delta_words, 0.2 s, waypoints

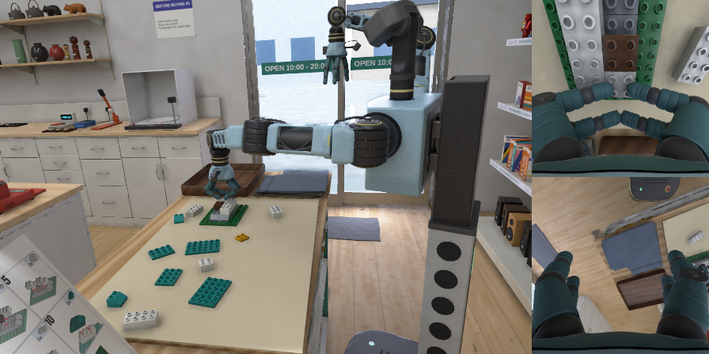R 264 93 1427, 0 100 0, -53 0 -85, 112, tips 19 -66 131, 19 66 131, -19 66 131, -19 -66 131. L -176 470 1193, 0 100 -1, -98 0 20, 12, tips 19 14 108, 19 -14 108, -19 -7 105, -19 7 105. Base. Camera 518, -2 31 95, 100 6 0

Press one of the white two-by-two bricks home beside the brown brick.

R right 0 L right 0 tipaway 1 open 3t500501500i500498499m500498500r500502500
